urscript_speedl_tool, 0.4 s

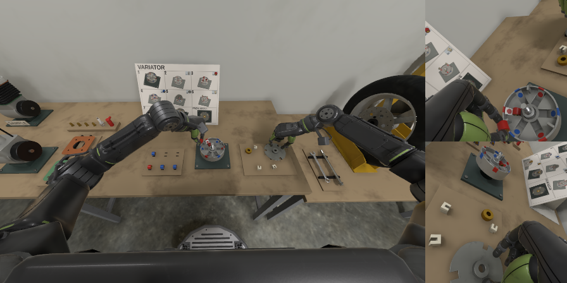R 294 519 387, -1 100 0, -95 -1 31, 19, tips 15 23 124, 15 71 125, 6 43 74, -10 40 66, -21 39 60. L -51 445 367, 8 100 -3, -44 1 -90, 3, tips 15 -33 124, 16 -56 125, 7 -45 63, -10 -42 56, -22 -41 51. Base. Head -1 51. Camera 1352, 0 78 62, 100 0 0

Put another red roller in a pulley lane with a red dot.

speedl(in_tool([0.000, -0.001, 0.000, 0.00, 0.00, 0.00]), a=5) # right
rq_move(204) # right
set_thumb([0.000, 0.000, 0.000]) # right
set_index([0.000, 0.000, 0.000]) # right
set_middle([0.000, 0.000, 0.000]) # right
set_ring([0.000, 0.000, 0.000]) # right
set_little([0.000, 0.000, 0.000]) # right
speedl(in_tool([0.131, -0.061, 0.038, 0.14, 0.33, -0.95]), a=5) # left
rq_move(255) # left
set_thumb([0.000, 0.000, 0.000]) # left
set_index([0.000, 0.000, 0.000]) # left
set_middle([0.000, 0.000, 0.000]) # left
set_ring([0.000, 0.000, 0.000]) # left
set_little([0.000, 0.000, 0.000]) # left
set_base([0.000, 0.000, 0.000])
set_head([0.00, 0.00])
